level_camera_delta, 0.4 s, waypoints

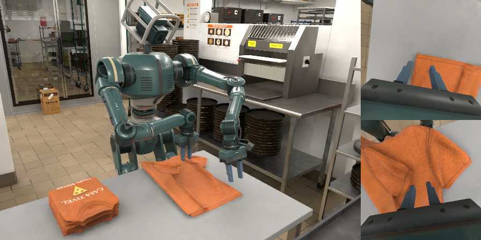R 41 614 1258, 0 100 0, 82 0 57, 28. L 240 597 1048, 16 96 -23, -83 0 -56, 44. Base. Camera 675, 1 32 95, 100 -2 0

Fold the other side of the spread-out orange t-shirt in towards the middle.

R507499507500500500500 L501501500 B500500500
